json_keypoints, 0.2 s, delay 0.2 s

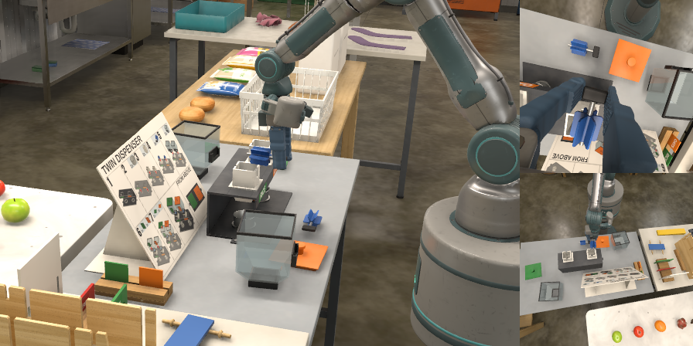R 549 -77 209, -11 0 -99, -10 99 1, 35. Base. Camera -29 1536 888, 34 -86 -38, -92 -38 4
{"arm": {"points": [561.6, -77.0, 328.8, 551.4, -104.6, 209.3, 545.8, -50.1, 209.7]}, "base": [0.0, 0.0, 0.000]}

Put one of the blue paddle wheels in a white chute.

{"arm": {"points": [603.2, -91.9, 317.6, 595.1, -116.2, 198.3, 587.4, -71.7, 198.3]}, "base": [-0.1, 0.1, 0.000]}
